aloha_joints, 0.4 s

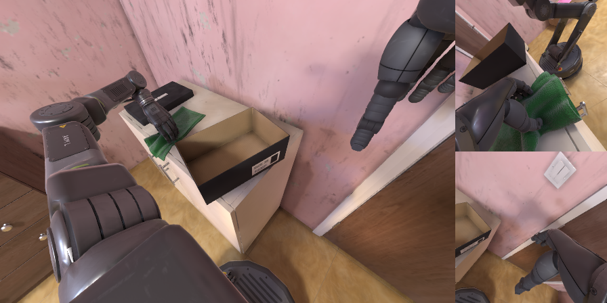R joints 141 11 -79 104 -83 100 -86, 365 52 343, 0 0 -100, 100 0 0, 96, tips 15 -12 123, 21 106 124, 4 106 125, -13 107 122, -28 104 102. L joints -27 89 25 54 125 -103 -128, 282 643 21, 0 0 -100, 4 100 0, 62, tips 15 -14 125, 21 -89 126, 4 -92 125, -12 -91 122, -28 -93 108. Torso joints 184. Camera 131 60 483, 41 50 -76, 68 -72 -11
[-0.472, 1.556, 0.431, 0.951, 2.182, -1.805, -2.226, 0.64, 0.015, -0.014, 0.125, 0.021, -0.089, 0.126, 0.004, -0.092, 0.125, -0.012, -0.091, 0.122, -0.028, -0.093, 0.108, 2.456, 0.185, -1.376, 1.811, -1.444, 1.752, -1.496, 1.00, 0.015, -0.012, 0.123, 0.021, 0.106, 0.124, 0.004, 0.106, 0.125, -0.013, 0.107, 0.122, -0.028, 0.104, 0.102, 0.184]

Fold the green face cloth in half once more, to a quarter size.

[-0.425, 1.530, 0.484, 0.963, 2.119, -1.859, -2.184, 0.63, 0.015, -0.012, 0.125, 0.021, -0.087, 0.126, 0.004, -0.086, 0.125, -0.012, -0.083, 0.122, -0.027, -0.084, 0.109, 2.456, 0.185, -1.376, 1.812, -1.444, 1.752, -1.496, 1.00, 0.015, -0.012, 0.123, 0.021, 0.106, 0.124, 0.004, 0.106, 0.125, -0.013, 0.107, 0.122, -0.028, 0.104, 0.102, 0.184]
